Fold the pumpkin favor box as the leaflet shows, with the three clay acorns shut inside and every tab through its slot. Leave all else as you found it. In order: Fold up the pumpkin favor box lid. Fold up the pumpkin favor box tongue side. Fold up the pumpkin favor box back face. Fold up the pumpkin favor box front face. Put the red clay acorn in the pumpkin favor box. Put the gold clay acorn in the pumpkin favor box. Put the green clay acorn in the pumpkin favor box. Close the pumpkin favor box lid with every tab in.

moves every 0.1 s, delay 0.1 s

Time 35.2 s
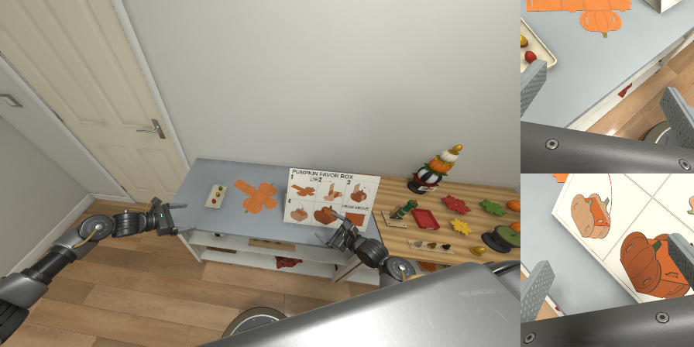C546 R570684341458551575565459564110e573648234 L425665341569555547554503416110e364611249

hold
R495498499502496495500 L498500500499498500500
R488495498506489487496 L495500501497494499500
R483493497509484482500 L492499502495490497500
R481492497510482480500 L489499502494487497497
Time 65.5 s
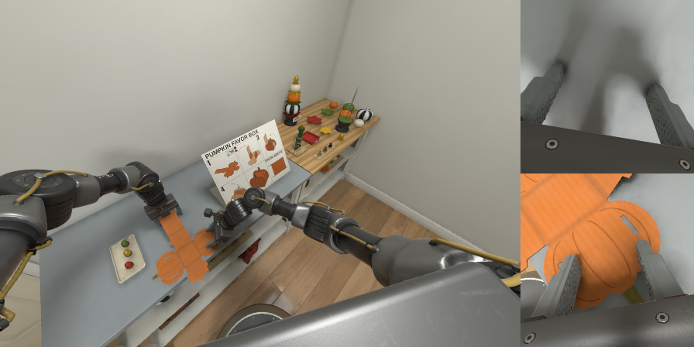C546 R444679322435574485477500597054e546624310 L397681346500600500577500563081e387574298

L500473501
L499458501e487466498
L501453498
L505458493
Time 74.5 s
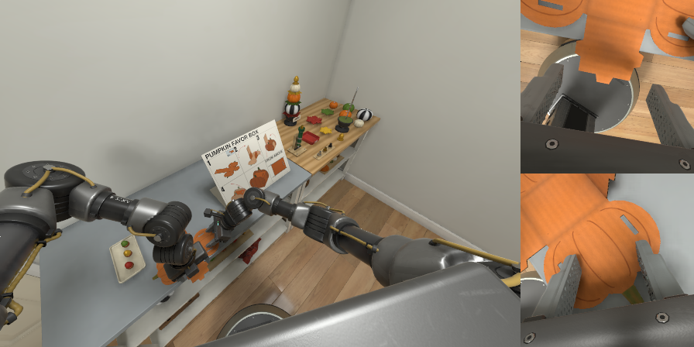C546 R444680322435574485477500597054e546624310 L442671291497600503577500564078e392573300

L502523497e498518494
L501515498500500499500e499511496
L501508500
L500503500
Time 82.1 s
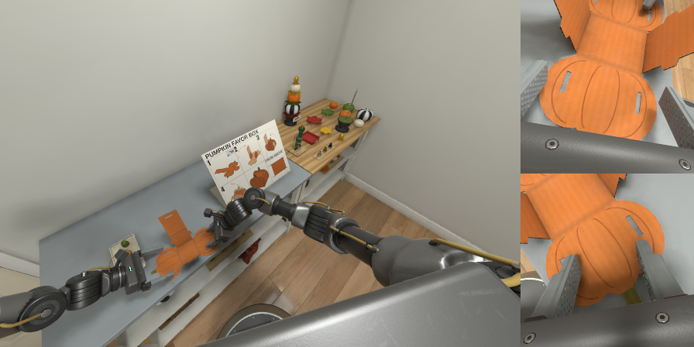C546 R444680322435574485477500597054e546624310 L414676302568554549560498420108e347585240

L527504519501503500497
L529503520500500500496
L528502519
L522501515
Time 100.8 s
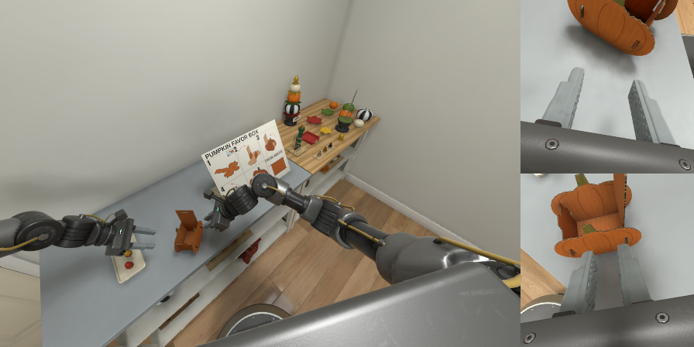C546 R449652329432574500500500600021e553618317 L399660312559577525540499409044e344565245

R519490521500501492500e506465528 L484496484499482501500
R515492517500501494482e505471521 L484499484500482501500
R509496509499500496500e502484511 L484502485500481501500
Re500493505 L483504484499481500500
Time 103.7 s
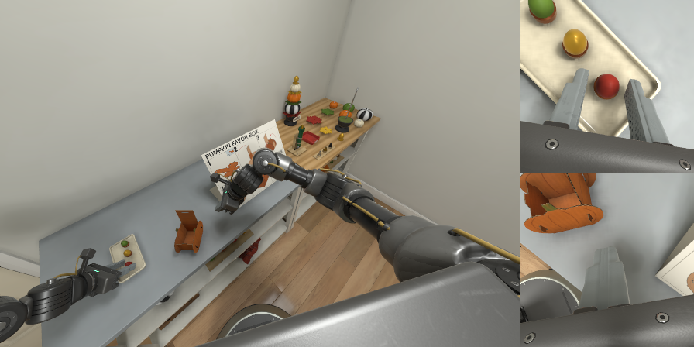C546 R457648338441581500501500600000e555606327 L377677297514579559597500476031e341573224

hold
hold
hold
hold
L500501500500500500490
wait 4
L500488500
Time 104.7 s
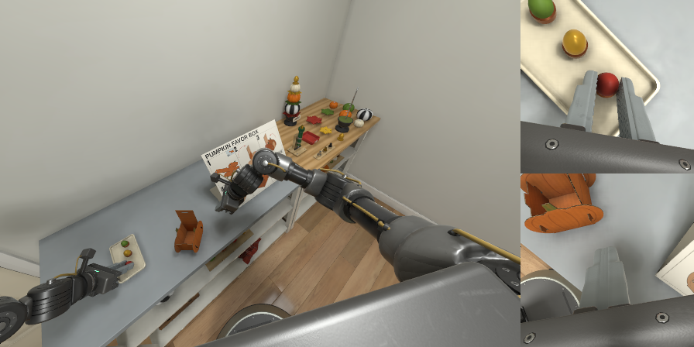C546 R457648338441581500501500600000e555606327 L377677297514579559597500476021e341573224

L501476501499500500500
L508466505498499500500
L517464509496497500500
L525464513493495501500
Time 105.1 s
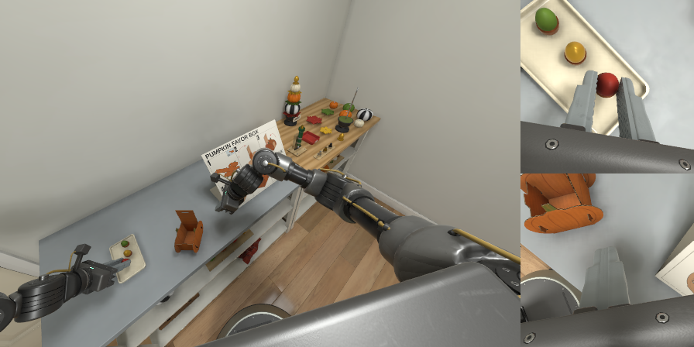C546 R457648338441581500501500600000e555606327 L378668298514580558597500476021e340569220

L531467517492493501500
L535471520491492501500
L537476521490492501500e513485571
L540484522489492502500e523482587
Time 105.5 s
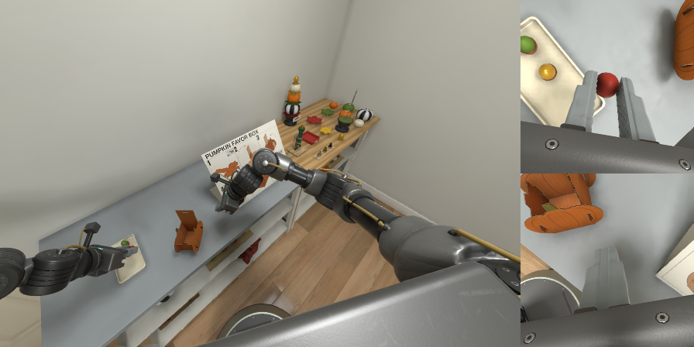C546 R457648338441581500501500600000e555606327 L392653305508587549599498487021e342563240

L541492522489491502500e535483590
L543499520491492502500e541488583
L543502516494495502500e543494569
L543505511497497501500e541499556
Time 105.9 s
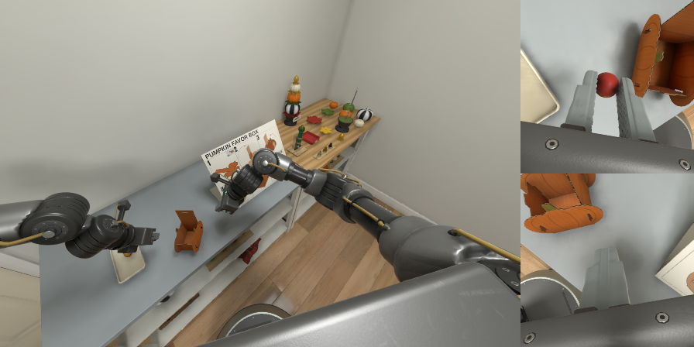C546 R457648338441581500501501600000e555606326 L410650314501593538600500498021e358558274

L541506508
L534505506
L525504505
L514502502
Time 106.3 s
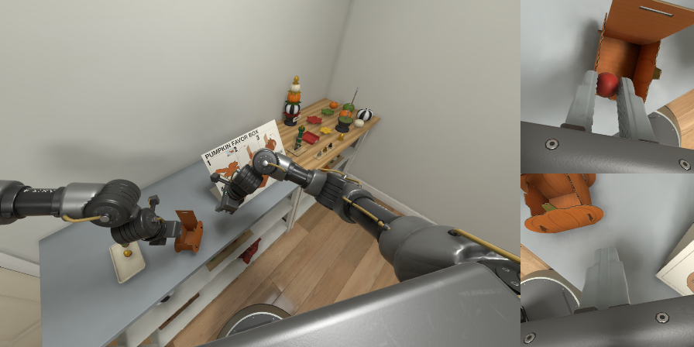C546 R457648338441581500501500600000e555606326 L425652317500593536600500500021e371559289

L505500500
hold
hold
L500512502502500500500
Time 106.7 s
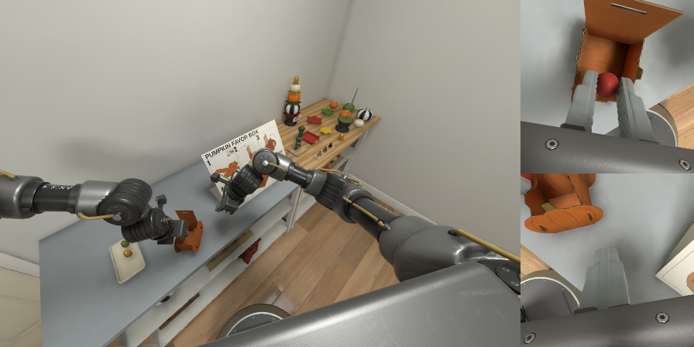C546 R457648338441581500501500600000e555606327 L428652318500593536600500500021e373559290

L501524505504500500500
L500527508509501500500
L500523511513501499500
L500522512515500499500e488532481
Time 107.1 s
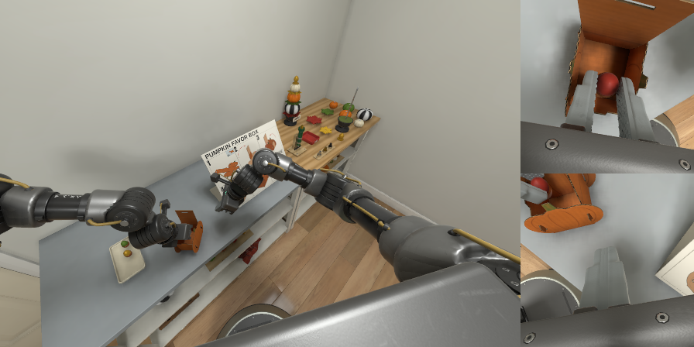C546 R457648338441581500501501600000e555606326 L428661320500590544600500499021e370571286

L500521512514500500500e489532479
L499521511511500500500e490529479
L499519511508500500500
L498517509
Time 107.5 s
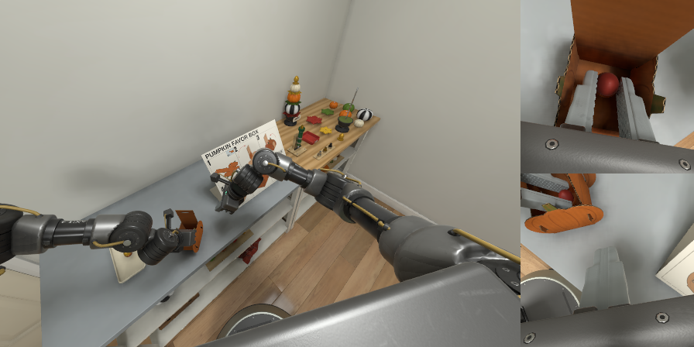C546 R457648338441581500501500600000e555606327 L428671326500581559600500500021e368583279

L499514507502500500510
L500508505501500500505
hold
hold
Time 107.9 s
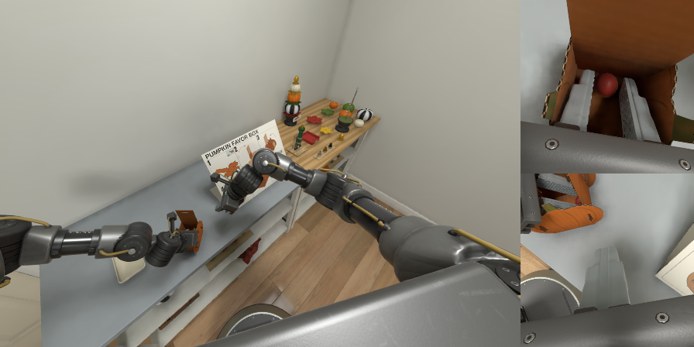C546 R457648338441581500501500600000e555606327 L428676328500579561600500500031e368586278

hold
hold
L500490495
L501478490499500500500
L502469487495500499500e501472512
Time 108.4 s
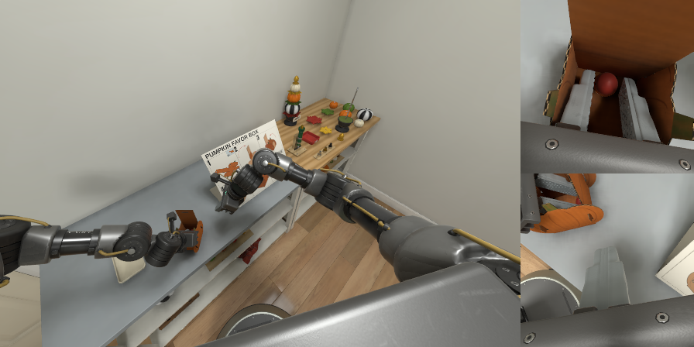C546 R457648338441581500501501600000e555606326 L428673327500580561600500500026e367583278

L501465485490500500500e509460524
L500462485486500501500e514452528
L498458484483500501505e514447523
L484465484485499501500e497455504
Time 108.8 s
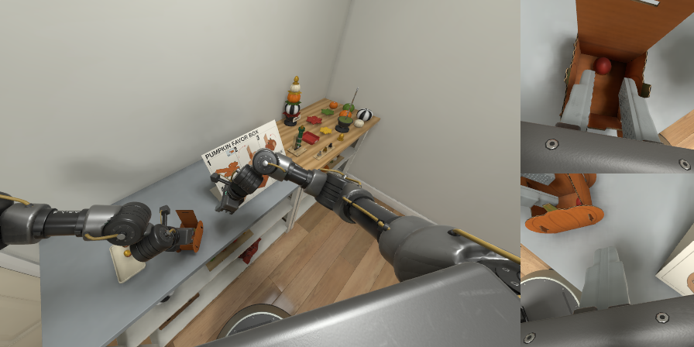C546 R457648338441581500501500600000e555606327 L428660321501586551600499499026e369570285

L467477485489499501510e477470481
L454489487494498501500e466484466
L448497489498496501500
L451500489501491501500
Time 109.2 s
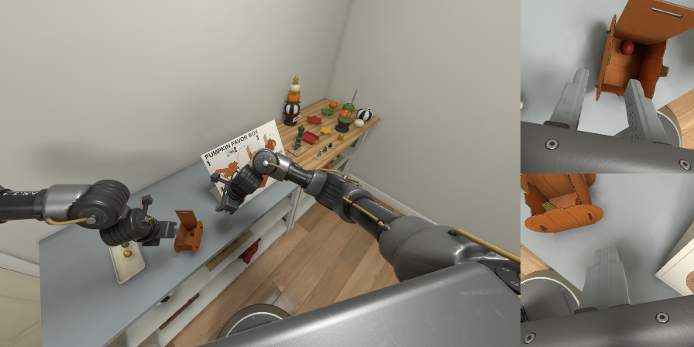C546 R457648338441581500501500600000e555606327 L414649315499593536600500501037e358557275

L457499488503486501500
L462501487503483501500
L465504488503482501500
L466510488503482502500
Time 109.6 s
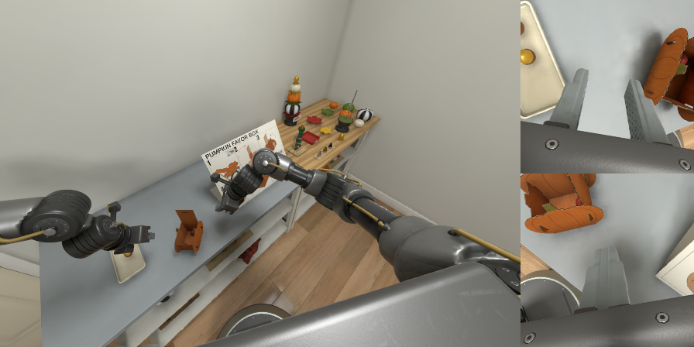C546 R457648338441581500501500600000e555606327 L395649309491592539598501522037e350558261

L466517487503482502500e492510483
L467523488504483501500e492512480
L468527488504483501500
L473525489503486501500
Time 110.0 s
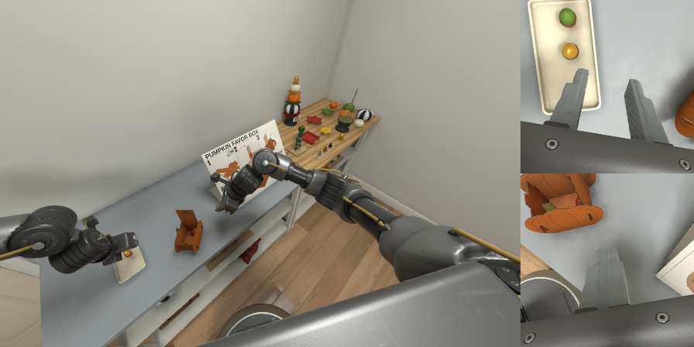C546 R457648338441581500501501600000e555606326 L383656305480590539590501543037e347561255

L480519491502489501500
L488511495501494501500
hold
hold
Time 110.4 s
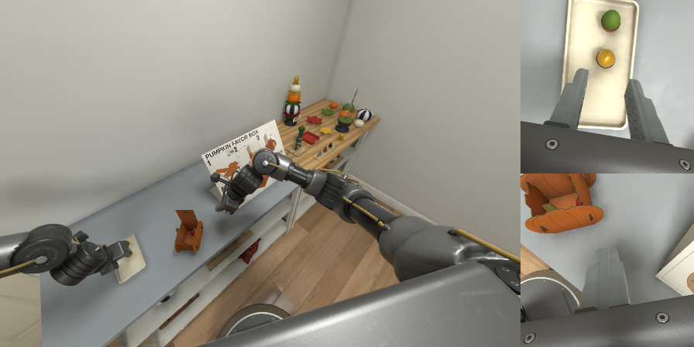C546 R457648338441581500501500600000e555606327 L374665301473588538582500558037e346567250

hold
L496508505501499500500
L492518511
L491522512
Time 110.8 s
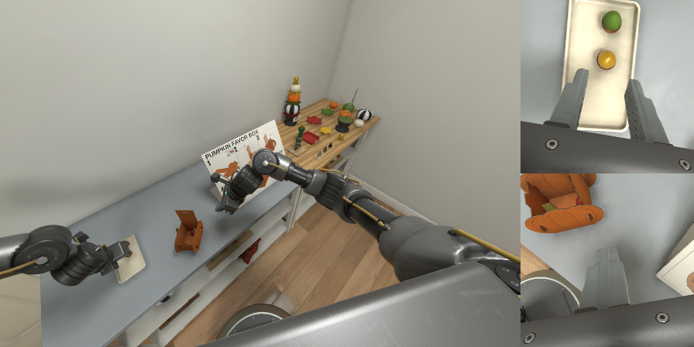C546 R457648338441581500501500600000e555606327 L373667303472588538581500559037e346569250

L493520511
L494517509
L495514507
L498508503
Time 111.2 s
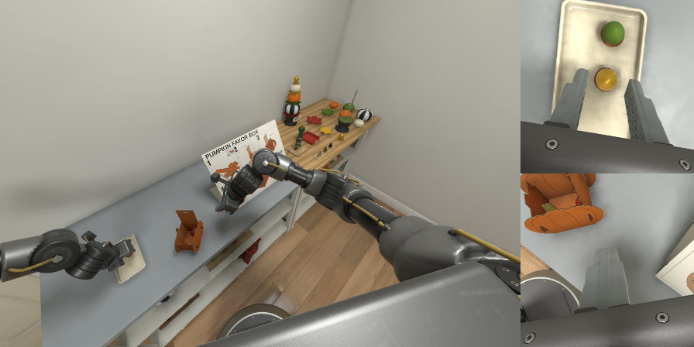C546 R457648338441581500501500600000e555606326 L370675307472588538581500559037e347572251

hold
L500500500
L500500500500500500477
hold
hold
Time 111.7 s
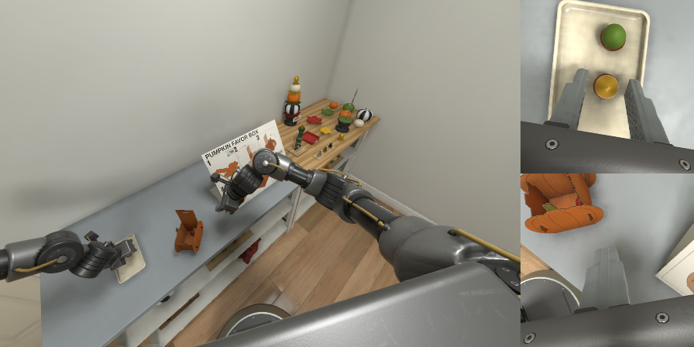C546 R457648338441581500501500600000e555606327 L369677308472588538581500559037e347573252

hold
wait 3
L500499500500500500490
hold
hold
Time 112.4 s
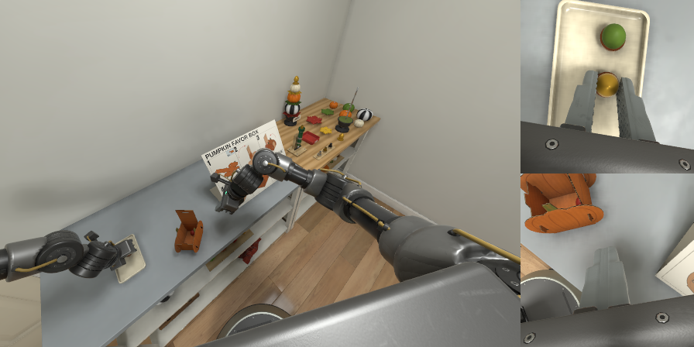C546 R457648338441581500501500600000e555606327 L369677308472588538581500559020e347573252

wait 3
L501487500
L503473500500501500500e496484498
L512464502499506500500e497478502
L524461504498511499500
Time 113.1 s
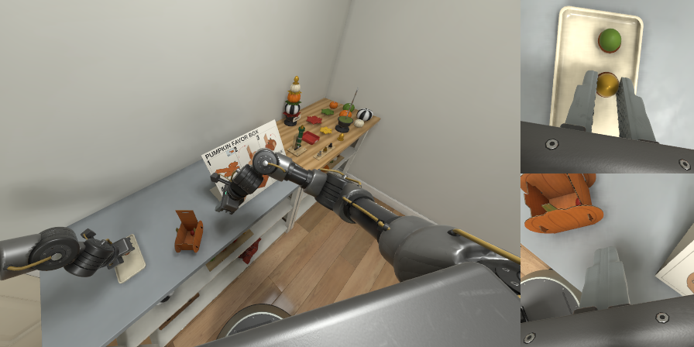C546 R457648338441581500501501600000e555606327 L370669308473588539582500557020e346567251

L534463506497515499500
L539466507496517499500
L541473508496518499500
L542480508496519499500
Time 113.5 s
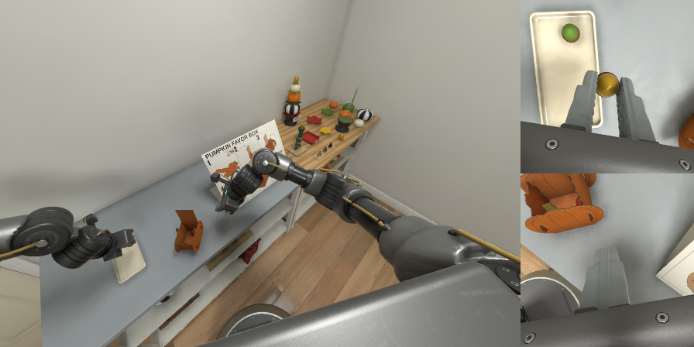C546 R457648338441581500501500600000e555606327 L385654311484590540593500537020e348560258

L542488507496519499500e513489527
L543493507496518499500
L545499508496516499500
L547502508497514499500
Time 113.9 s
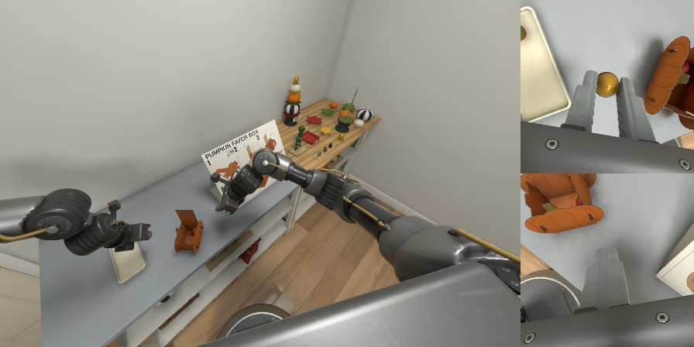C546 R457648338441581500501500600000e555606327 L403649314495592538599501511020e355557270

L546504508498509499500
L544505508
L537506506e534501535
L528504505e528500526
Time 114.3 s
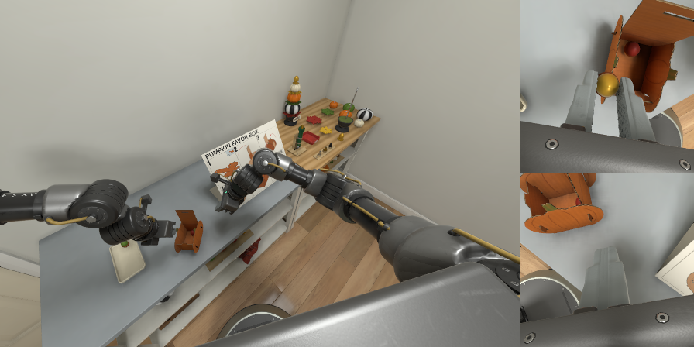C546 R457648338441581500501500600000e555606327 L420651317500593536600500500020e365559282

L516501503501500500500
L505501500
hold
hold
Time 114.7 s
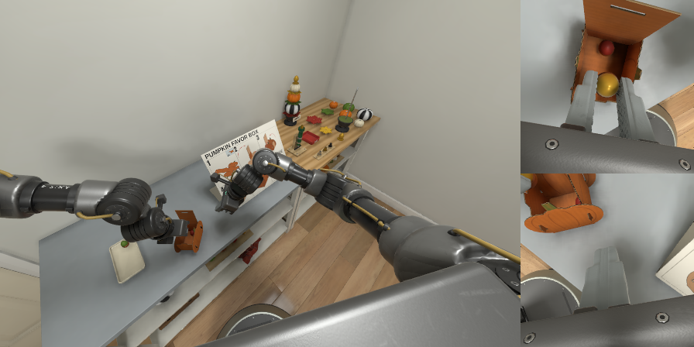C546 R457648338441581500501501600000e555606326 L427652318500593536600500500020e372559289

L500513501
L501526503502500500500
L500535506504500500500
L499537508506500500500
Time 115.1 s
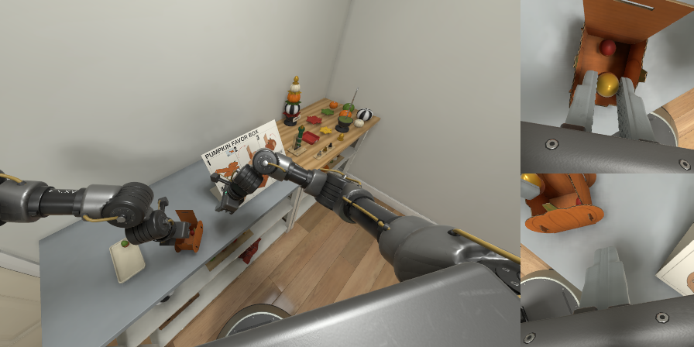C546 R457648338441581500501500600000e555606327 L428659319500593538600500500020e372568288

L499534507506500500500
L499528506504500500500
L500522505e500516495
L500517503501500500510e501511497
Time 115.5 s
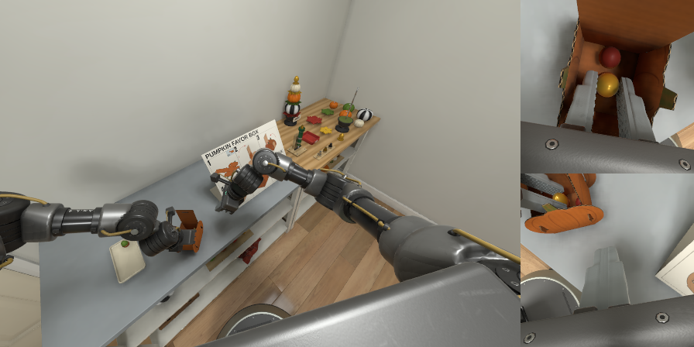C546 R457648338441581500501500600000e555606327 L427673322500590543600500501020e372579285

R500500500 L500509501501500500505e500506498
hold
L500500500
hold
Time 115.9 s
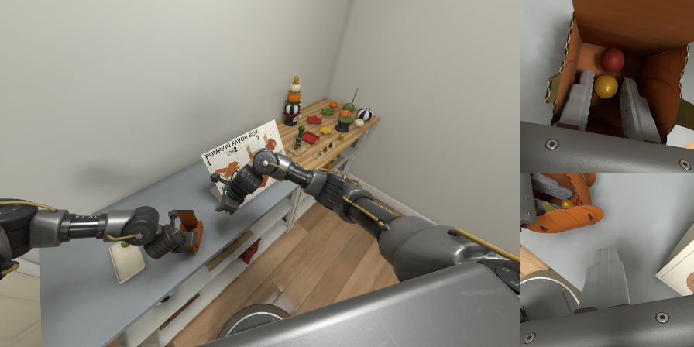C546 R457648338441581500501500600000e555606327 L427677323500590544600500500025e372580284

hold
hold
L500488498
L500475495
L501462493498500500500
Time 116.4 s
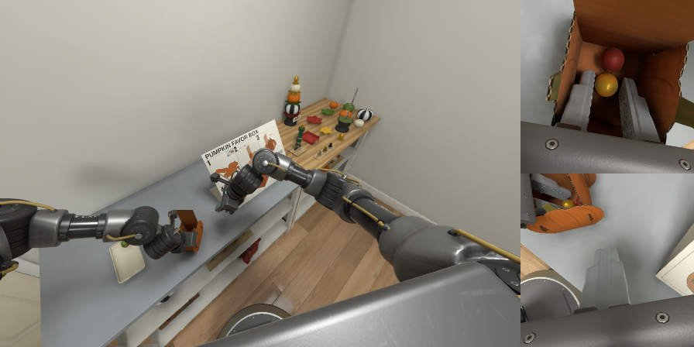C546 R457648338441581500501501600000e555606326 L427673322500590544600500500025e371577285

L500455491495500500500e502460512
L498451490494500500500e502452511
L492453489494500501507e497454504
L475470490
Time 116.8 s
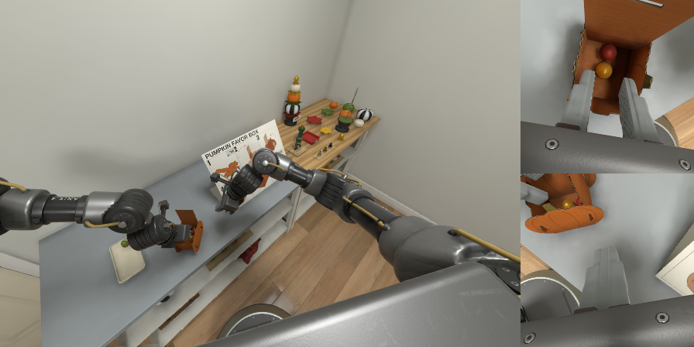C546 R457648338441581500501501600000e555606326 L427654318500592539600500500025e370559288

L458488491498499500512
L448499491500496500500
L446501493502493500500
L451501494503488501500
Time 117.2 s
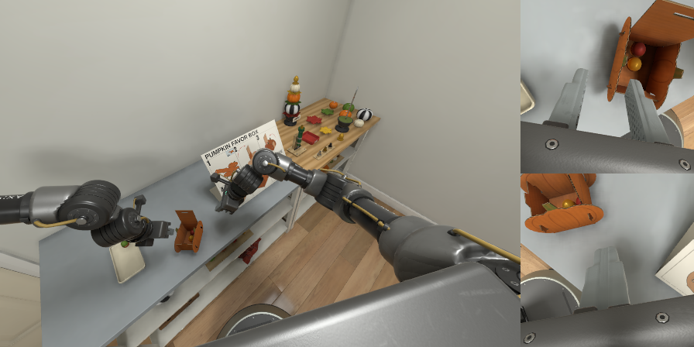C546 R457648338441581500501500600000e555606327 L412649315499593537600500503037e359557275

L458501496505485502500e483499471
L461504497505483503500e487503478
L460508497506483502500e489506476
L460516496506483502500e490511478
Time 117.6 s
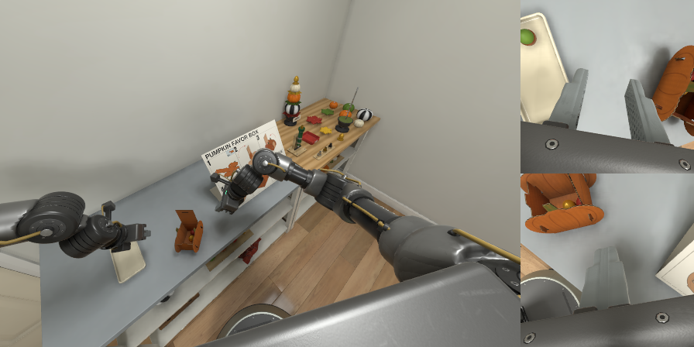C546 R457648338441581500501500600000e555606326 L392650313489590542597502523037e349559260

L460521496506483502500
L461525497505483502500
L464528496505484502500
L471524497505487501500
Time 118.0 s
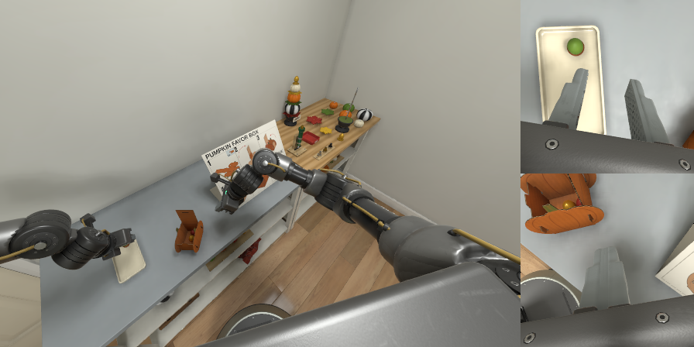C546 R457648338441581500501500600000e555606327 L373660311474586544587501550037e346566250

L479517498504491501500
L489509498502495501500
L497502499
hold
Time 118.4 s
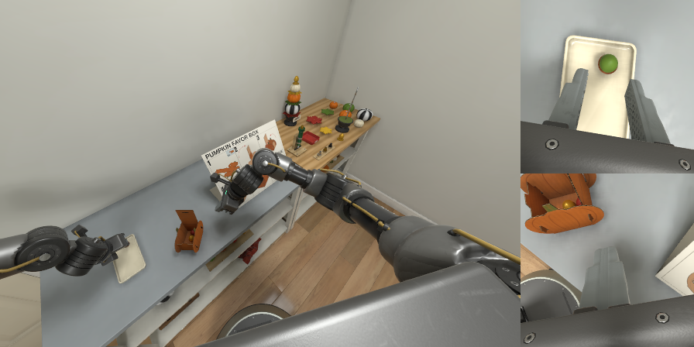C546 R457648338441581500501500600000e555606327 L366666310468584544581500559037e345569248

hold
hold
hold
L498508506
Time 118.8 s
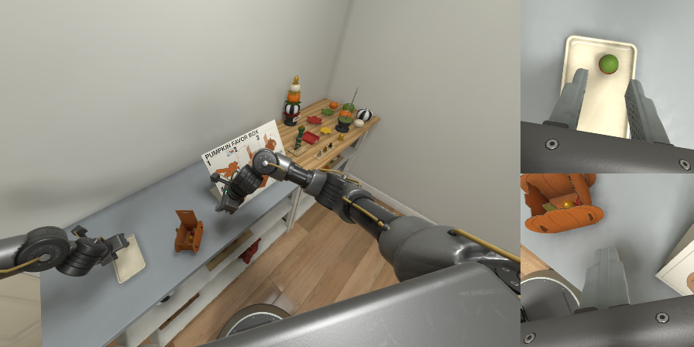C546 R457648338441581500501500600000e555606326 L366666310468584544580500559037e345569247

L495516511499501500500
L493519512
L494517511
L494515509e504506508
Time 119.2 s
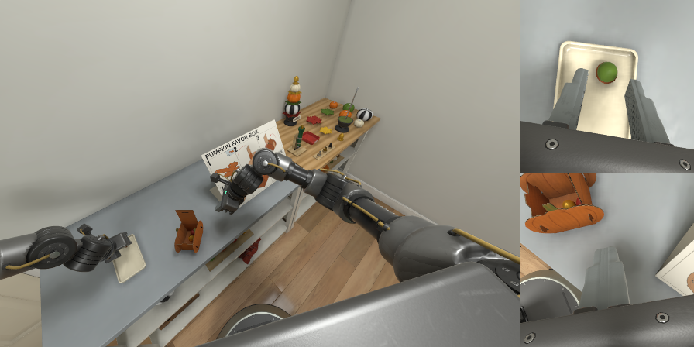C546 R457648338441581500501500600000e555606326 L363673314468584544581501559037e347573251

L495512507e504504508
L498507504
hold
L500500499
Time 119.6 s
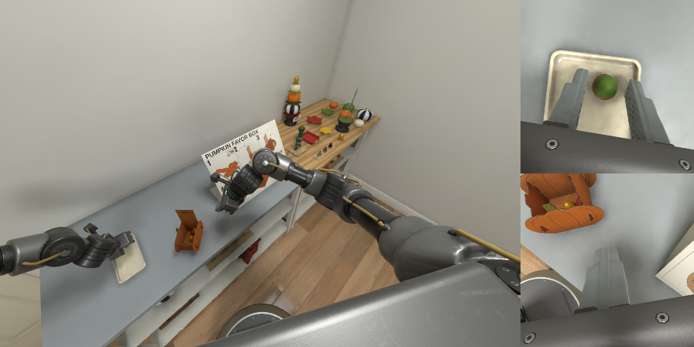C546 R457648338441581500501500600000e555606326 L362677317468584544581500559037e348574253

L500500499500500499476
hold
hold
hold
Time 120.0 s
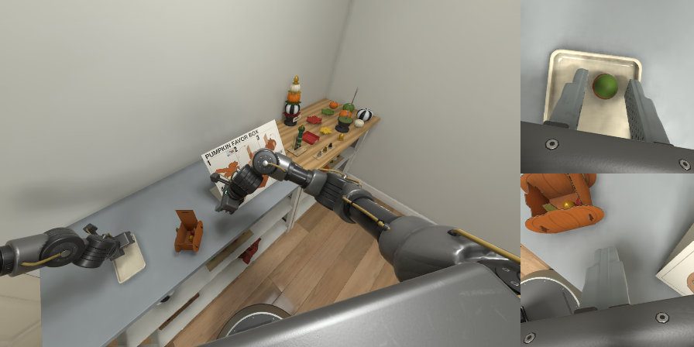C546 R457648338441581500501500600000e555606327 L362677317469584544581500559030e348574253

hold
hold
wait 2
L500488500
L502475500500501500500
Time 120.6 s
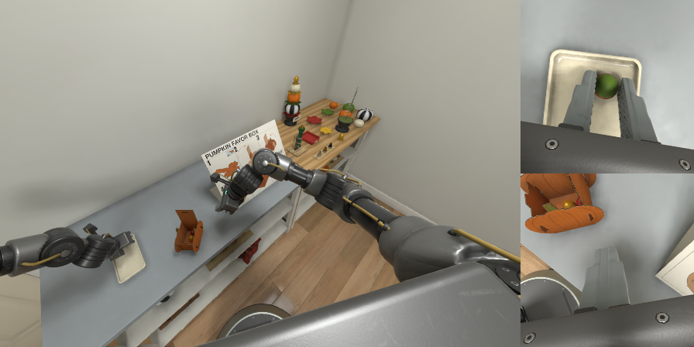C546 R457648338441581500501500600000e555606327 L362677317469584544581500559023e348574253

L510467500499504500500
L521465499497508500500
L532466499496512499500
L539469499495515498500e502480511
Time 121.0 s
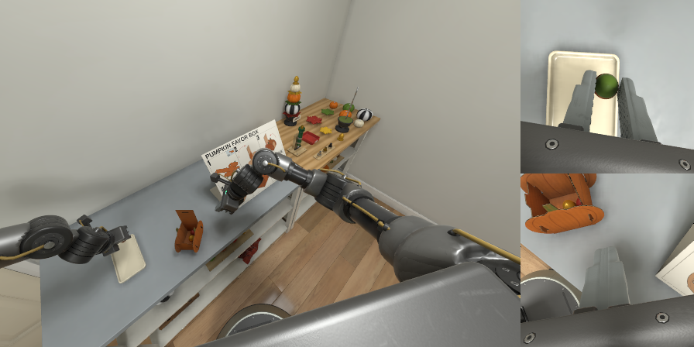C546 R457648338441581500501500600000e555606327 L370661317474586545587501549023e346566251

L543473499494516498500
L544477498494516499500
L544483498494517499500
L543489498494517498500
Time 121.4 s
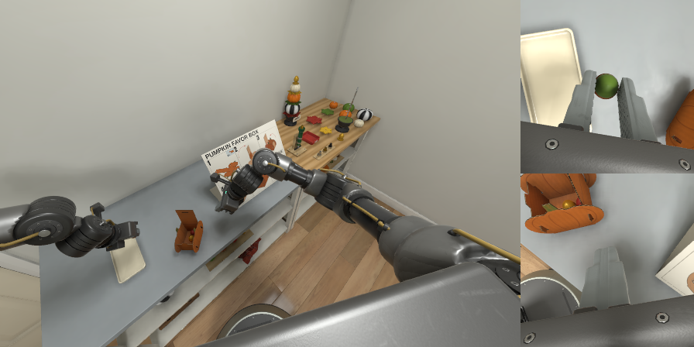C546 R457648338441581500501500600000e555606327 L386652316485589543595502530023e348560257

L543494497494516498500
L544498497495516498500e516494527
L546501500496513498500
L546503502497510499500
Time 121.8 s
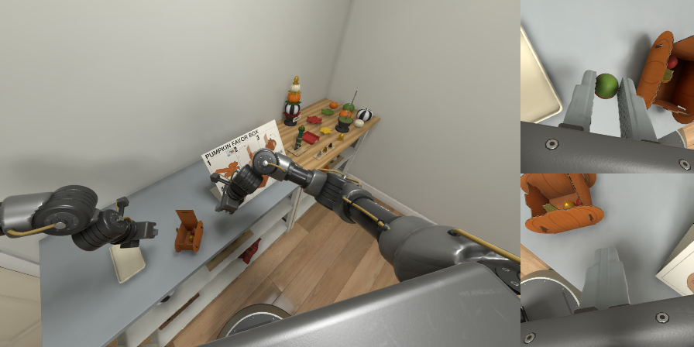C546 R457648338441581500501500600000e555606327 L405650315497592538600501506023e354558267

L545505503498506499500
L541505504
L533504505
L525503504
